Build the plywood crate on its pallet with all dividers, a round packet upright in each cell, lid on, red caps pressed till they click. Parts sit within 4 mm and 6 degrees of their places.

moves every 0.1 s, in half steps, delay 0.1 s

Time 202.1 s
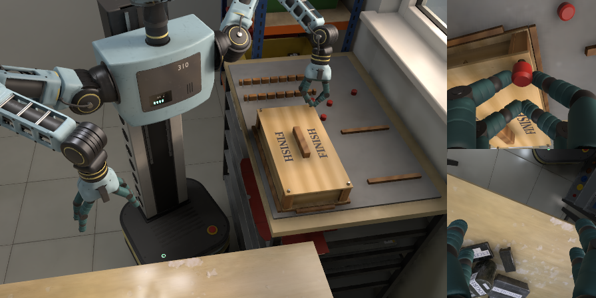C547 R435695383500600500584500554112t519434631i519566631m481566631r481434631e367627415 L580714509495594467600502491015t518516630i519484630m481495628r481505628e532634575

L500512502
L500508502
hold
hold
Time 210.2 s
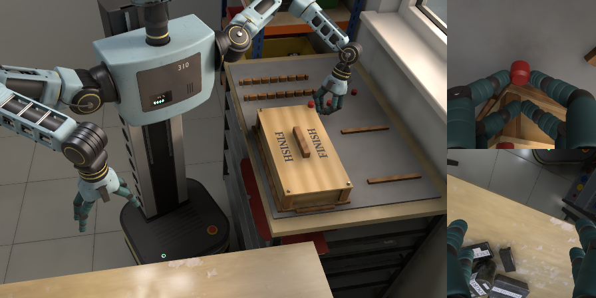C547 R435695383500600500584500554112t519434631i519566631m481566631r481434631e367627415 L594729518474594478563500423016t518514631i519482631m481494627r481506627e551647570

L473392446500504502500e491494505
L462398424500506502500t500489496i500518493m500507497r500493497
L455410405500508502500m500508497
L448424394500508502500m500508496r500492496
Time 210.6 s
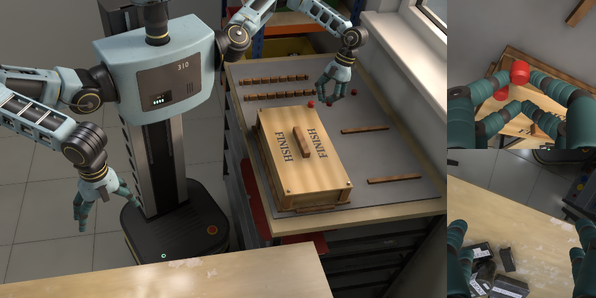C547 R435695383500600500584500554112t519434631i519566631m481566631r481434631e367627415 L591711511474594479562500422016t518514630i519482631m481494627r481506627e548645571

L444448385500510502500
L440470378498510502500m500507497
L439488374498510502500r500493497
L439496372498508500500
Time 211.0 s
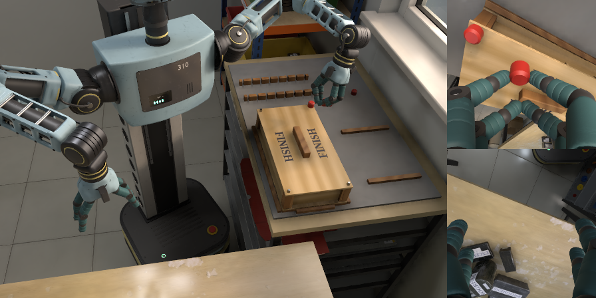C547 R435695383500600500584500554112t519434631i519566631m481566631r481434631e367627415 L581701490472594481557500418016t518514630i519482631m481494627r481506627e558649564

L437498372498508500500
L437498372498508500500t500490496i500517494m500506497
L437498372498510502500r500494497
L437500372498510502500i500516494m500505497
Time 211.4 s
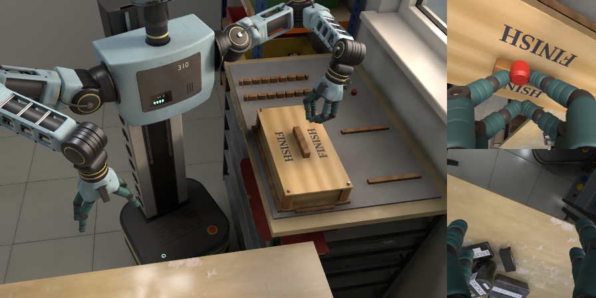C547 R435695383500600500584500554112t519434631i519566631m481566631r481434631e367627415 L573700471472594483554500416016t518514630i519482631m481494628r481506628e568657554

L437500372498510502500e548586361
L439498372498508500500
L437498372498508500500
L437498374498510498500i500518493m500507497r500493497
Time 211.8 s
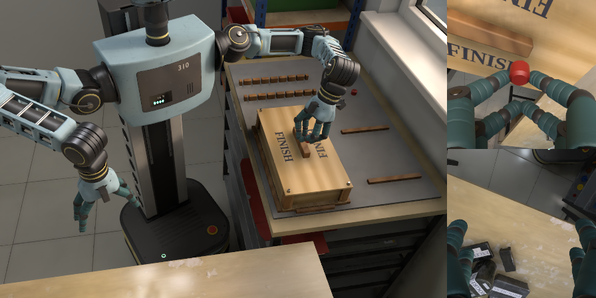C547 R435695383500600500584500554112t519434631i519566631m481566631r481434631e367627416 L562701447470594484548501412016t518514630i519482631m481494627r481506627e578674525

L437498374498510500500
L440500378498508500500
L450516396498508500500
L461534418
